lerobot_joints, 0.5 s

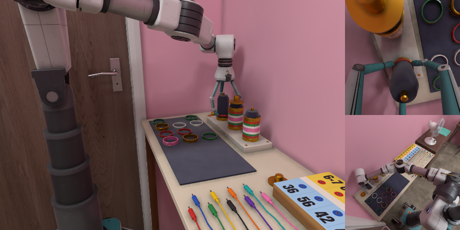R joints 76 -4 -98 54 82 -77 -75, 647 109 56, -1 0 -100, -71 71 0, 53, tips 0 -32 199, 29 17 199, -30 17 199. Torso joints 428. Base. Camera 170 -869 416, 23 92 -32, 97 -25 -4
{"j1.pos": 75.9, "j2.pos": -4.3, "j3.pos": -97.7, "j4.pos": 54.3, "j5.pos": 81.8, "j6.pos": -76.6, "j7.pos": -74.5, "grip.pos": 30, "thumb_x.pos": 0.0, "thumb_y.pos": -31.6, "thumb_z.pos": 199.1, "index_x.pos": 29.0, "index_y.pos": 16.7, "index_z.pos": 199.3, "middle_x.pos": -29.5, "middle_y.pos": 17.0, "middle_z.pos": 199.2, "t1.pos": 428.4, "forward.pos": 0.0, "left.pos": 0.0, "turn_left.pos": 0.0}

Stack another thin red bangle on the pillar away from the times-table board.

{"j1.pos": 75.4, "j2.pos": -4.4, "j3.pos": -97.9, "j4.pos": 54.0, "j5.pos": 81.3, "j6.pos": -76.0, "j7.pos": -74.5, "grip.pos": 37, "thumb_x.pos": 0.0, "thumb_y.pos": -38.5, "thumb_z.pos": 199.1, "index_x.pos": 33.8, "index_y.pos": 19.9, "index_z.pos": 199.5, "middle_x.pos": -34.2, "middle_y.pos": 20.3, "middle_z.pos": 199.4, "t1.pos": 428.4, "forward.pos": 0.1, "left.pos": -0.1, "turn_left.pos": 0.0}
